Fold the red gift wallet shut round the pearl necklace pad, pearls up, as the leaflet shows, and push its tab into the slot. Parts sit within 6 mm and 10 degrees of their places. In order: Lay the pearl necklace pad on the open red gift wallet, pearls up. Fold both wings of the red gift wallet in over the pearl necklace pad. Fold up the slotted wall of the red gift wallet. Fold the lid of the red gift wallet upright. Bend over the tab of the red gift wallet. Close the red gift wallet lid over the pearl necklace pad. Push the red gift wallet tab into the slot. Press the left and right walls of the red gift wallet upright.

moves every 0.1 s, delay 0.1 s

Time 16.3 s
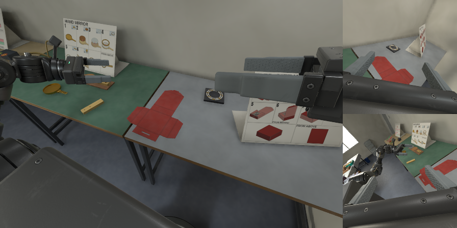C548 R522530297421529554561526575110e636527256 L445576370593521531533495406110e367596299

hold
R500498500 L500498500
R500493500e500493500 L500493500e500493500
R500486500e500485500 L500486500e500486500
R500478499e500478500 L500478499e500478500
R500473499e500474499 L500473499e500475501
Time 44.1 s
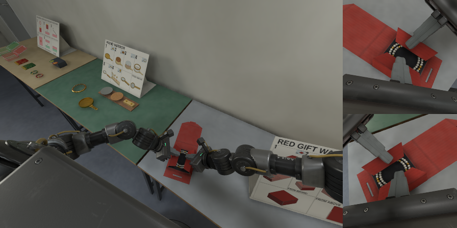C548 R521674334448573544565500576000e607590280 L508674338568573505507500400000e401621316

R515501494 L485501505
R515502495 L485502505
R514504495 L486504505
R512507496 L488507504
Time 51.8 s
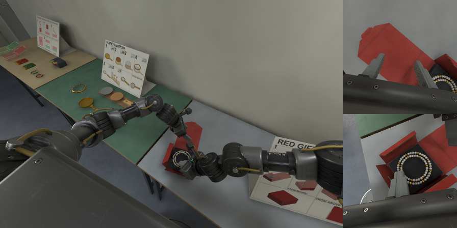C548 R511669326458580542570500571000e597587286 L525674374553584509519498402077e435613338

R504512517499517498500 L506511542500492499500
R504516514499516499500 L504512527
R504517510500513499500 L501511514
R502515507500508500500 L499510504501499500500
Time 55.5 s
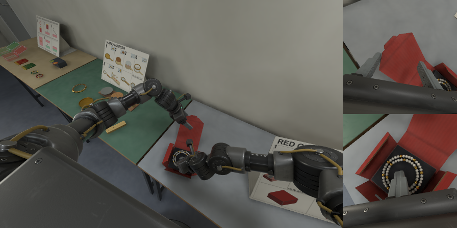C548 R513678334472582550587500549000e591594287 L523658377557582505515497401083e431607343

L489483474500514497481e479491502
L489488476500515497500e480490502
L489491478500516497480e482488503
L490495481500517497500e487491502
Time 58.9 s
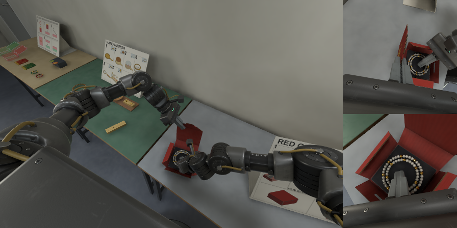C548 R513678334472582550587500549000e590594287 L515646358560577479467500406001e419596346

L495489483
L495493483
L496496485
hold
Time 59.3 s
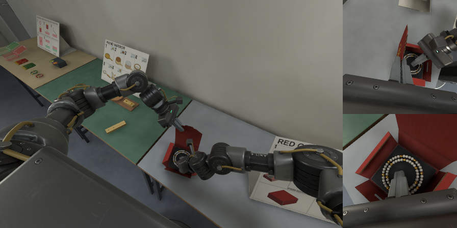C548 R513678334472582550587500549000e590594287 L513643352560577480467501406001e415596345

L500499499
L504501508
L506502515
L507506518
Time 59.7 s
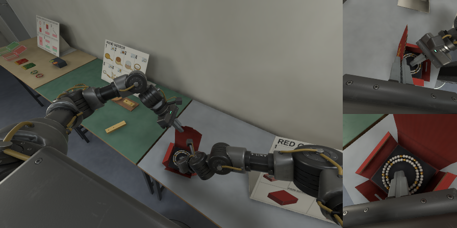C548 R513678334472582550587500549000e591594287 L514643353561577479467501406001e416596346

L507508517
R500502499 L505508512
R500498500 L503505507
R501488502
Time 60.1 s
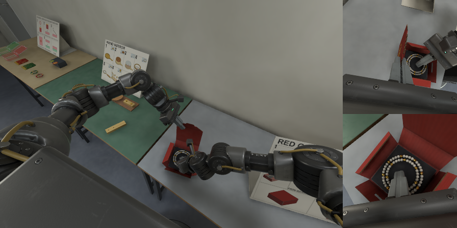C548 R513678333472582550587500549000e591593286 L516646358560577478467500406001e420596346

R502475505500501500514
R505461509500502500508
R506452512499503499510
R508446516499504499500
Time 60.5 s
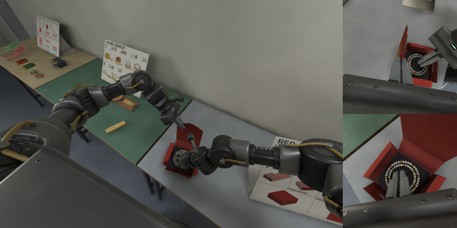C548 R515665336473582550588500547006e593586289 L516646358561577479467500406001e419596346

R508444516498504499507
R508444516498504499500
R508444517499504499505
R510450521499504499500
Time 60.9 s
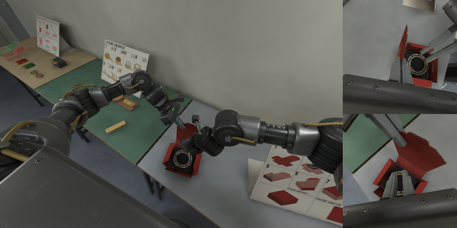C548 R518644343477583550591500542018e593571293 L516646358561577479467500406001e419596346

R512458526499504500507
R516472536e500473503
R518486542499501500503e499485502
R518499540
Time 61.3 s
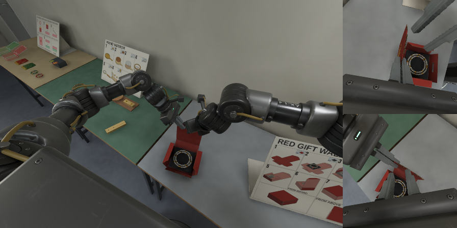C548 R523632355479584550592500539028e593561295 L516646358561577479467500406001e419596346

R513506531
R508510518
R503509508
R501505502
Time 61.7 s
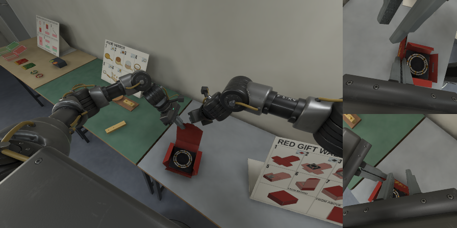C548 R527635364479584549592500539028e591562295 L516646358561577479467500406001e419596346

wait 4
R500500499 L500500499
hold
hold
R500500499
hold
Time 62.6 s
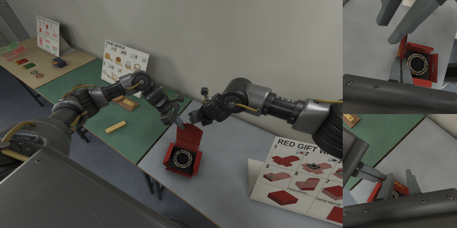C548 R527635364479584550592500539028e591563295 L516646358561577479467500406001e419596346

hold
R498500493
R495501486
R494502483
R495503485501499500500
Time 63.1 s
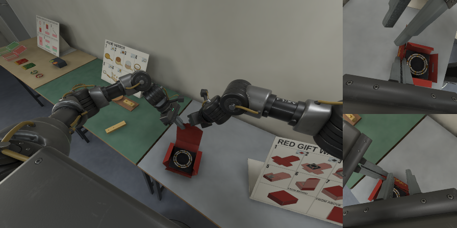C548 R526636360479584550592500539028e592563295 L516646358561577479467500406001e419596346

R495505489501492500500
R495507493501484501500 L501499502
R495508496501479501500
R497509499502478502496
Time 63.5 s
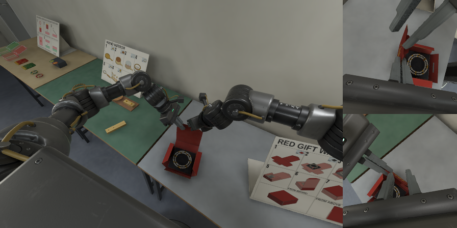C548 R524637358471582548585500552028e596565293 L516646358560577479467500406001e420596346

R497508500502478502500
R497505501502478502492
R497503501502478502500
R497502501502478502496
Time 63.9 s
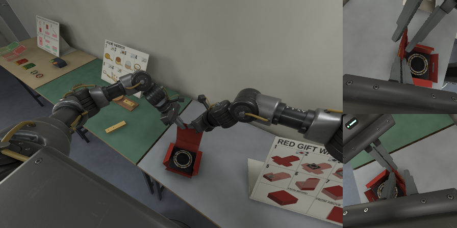C548 R522639357456580540567500574020e599566291 L516646358560577479467500405001e420596346

R497502501502479503500
R498501502502479503496
R498501501502479503500
R498500500502480502487
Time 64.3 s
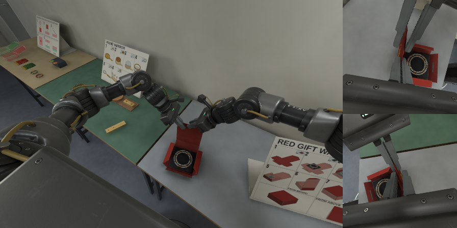C548 R521640358443578527544501590013e598566292 L516646358561577479468500405001e419596346

R498500497501487501500
R499499497501494500500
hold
hold
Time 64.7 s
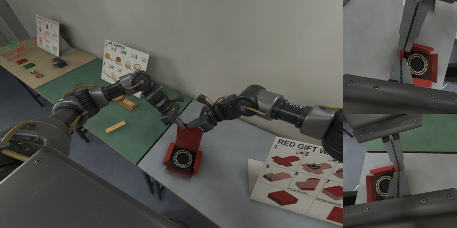C548 R521640356439577521532500595002e597565292 L516646358561577479467500405001e419596346

hold
hold
R499500500 L500501500500500500514
L500500500500500500511
hold
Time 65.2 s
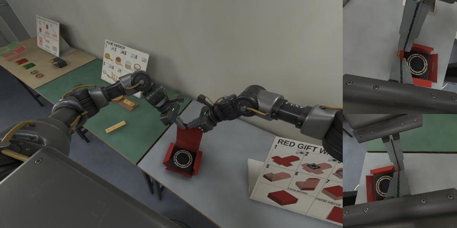C548 R521640356440577521533500595002e597565293 L516646358561577479467501405002e419596346

hold
L499508500
L498521500
L496532500
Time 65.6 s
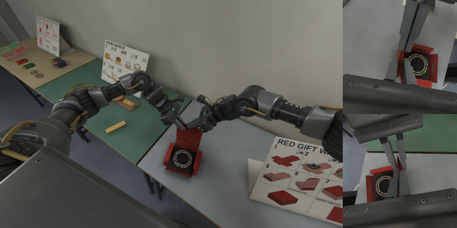C548 R520640356440577521533500595002e597566293 L516647358561577479467501406012e419597346

L496533501
L497525501500500500500
L499514500
L500505500
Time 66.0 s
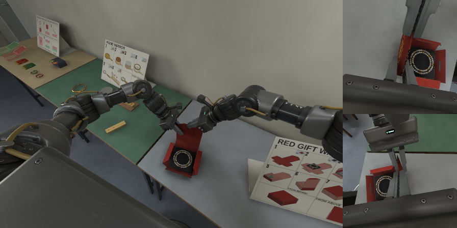C548 R520640356440577521533500595002e597565292 L515658358561577479467500406012e420601343

hold
hold
hold
L500500500500500500488
hold
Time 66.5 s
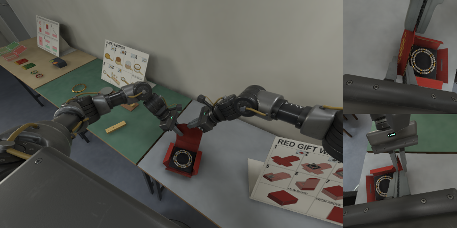C548 R520640356440577521533500595002e597566293 L514659359561577479467500406012e420601343

hold
hold
R500500499500500500514
hold
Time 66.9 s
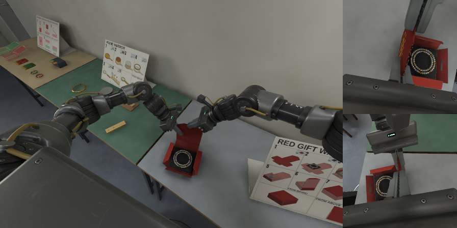C548 R520640356440577521533500594002e597566292 L514659359561577479467500406001e419601343

hold
hold
R499498497500500500510
R497497491
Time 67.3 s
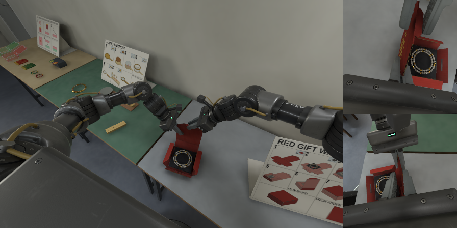C548 R520640356440577521533500594026e597566292 L514659359561577479467500406001e419601343

R495497486
R495501484
R495505484
R494508483
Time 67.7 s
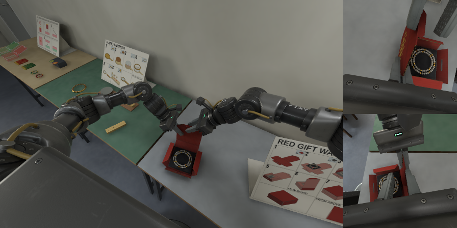C548 R519639352440577522533499594027e600566291 L514659358561577479466500406001e419601343

R494510484
R496512487
R497514492
R500515498
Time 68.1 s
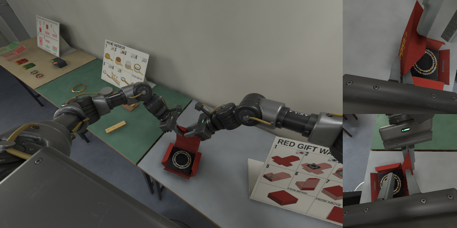C548 R518643348440577522533499594026e601568290 L514660358560577479466501406001e420601343

R501513504
R502512507
R502509507
L501496500
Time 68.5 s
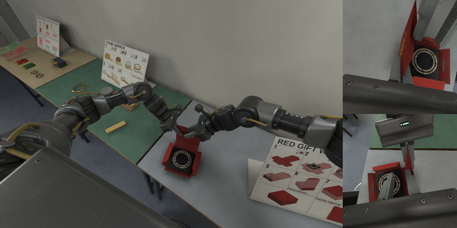C548 R518646350439577522533499595025e599570291 L514660359560577479467500406001e420601343

R500505497
R497505488
R495505482
R493502481
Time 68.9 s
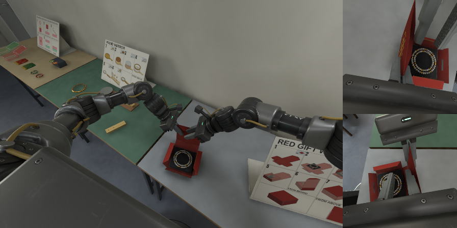C548 R517647347440577521533500594026e600571290 L515659359560577479467500406001e420601344

R495500485
R497500492
hold
hold
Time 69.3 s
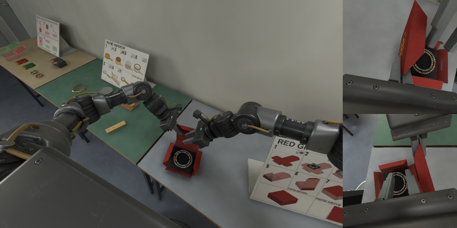C548 R516647343440577521533500594026e602572289 L514659359561577479467500406001e419601343

hold
hold
hold
R500503493500502501497 L500500499500500500521
R499508484501505502492 L499499500500500500528
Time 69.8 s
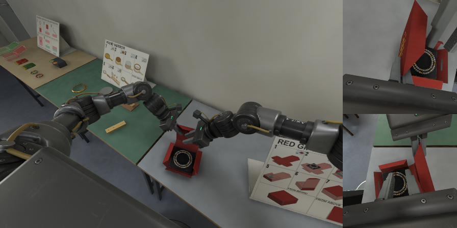C548 R516647343440577521533500594026e602572289 L514659359561577479467500406001e419601343

R499516469502508503500 L493496504
R499522459502511504486 L487491510500498500532
R500526451502514505500e525537471 L478486521500495500500
R499527449503515505496 L473484530500491500500
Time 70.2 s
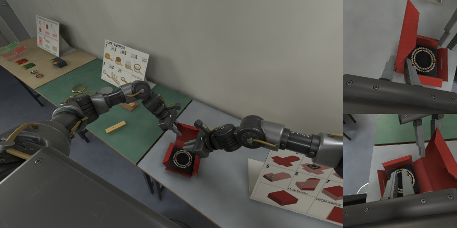C548 R515653331440574530543499590011e610583281 L511657361561577480469500405033e416599343

R499527448503515505500 L480485537500487500500
R500528449503514504495 L493487539500483500500
R502532454502513504500 L506489540500480500500
R505536462502512503500 L512490538500479500497
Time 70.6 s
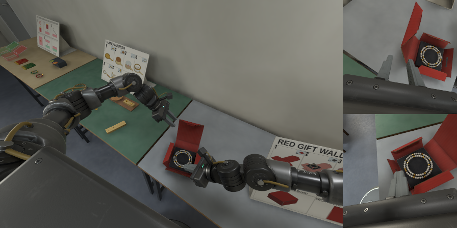C548 R516664312443569544560499580000e617601265 L505652375564576491486500401033e414595344

R507537476501510502500 L517491533500480500500
R508532490501507501500 L522493526501482500500
R507522502 L533497512501487500500
R505512506 L544501499
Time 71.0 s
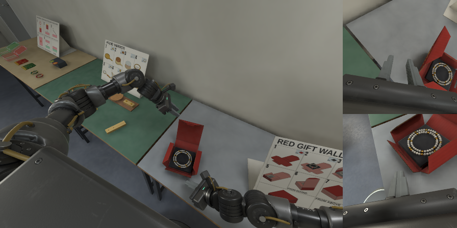C548 R518677304447567551569500572000e617613254 L512649387564576507511500401030e420597346

L554503487500497500500
L554504482e542513501
L545503483
L531502487
